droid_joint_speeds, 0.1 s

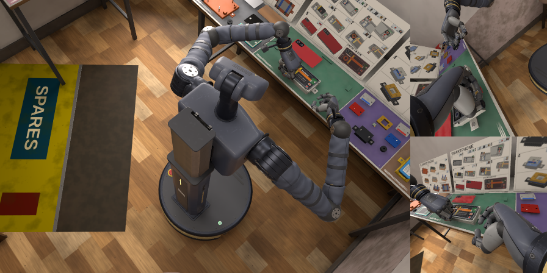R joints 20 52 -11 129 72 -61 60, 469 -147 883, -1 78 -62, 100 2 1, 4, tips 18 33 107, 18 61 108, 6 44 74, -10 40 66, -21 39 60. L joints 67 30 -58 92 95 -80 -41, 511 39 825, 1 -3 -100, 11 99 -3, 3, tips 18 -33 106, 18 -59 108, 6 -44 69, -10 -41 61, -21 -40 55. Torso joints 525. Base. Camera -410 -322 2164, 30 27 -92, 72 -69 4

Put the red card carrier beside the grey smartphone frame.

[0.00, 0.00, 0.00, 0.00, 0.00, 0.00, 0.00, 0.96, 0.000, 0.000, 0.000, 0.000, 0.000, 0.000, 0.000, 0.000, 0.000, 0.000, 0.000, 0.000, 0.000, 0.000, 0.000, 0.02, -0.02, 0.01, -0.05, 0.01, -0.02, -0.02, 0.98, 0.000, 0.000, 0.000, 0.000, 0.000, 0.000, 0.000, 0.000, 0.000, 0.000, 0.000, 0.000, 0.000, 0.000, 0.000, 0.000, 0.000, 0.000, 0.00]
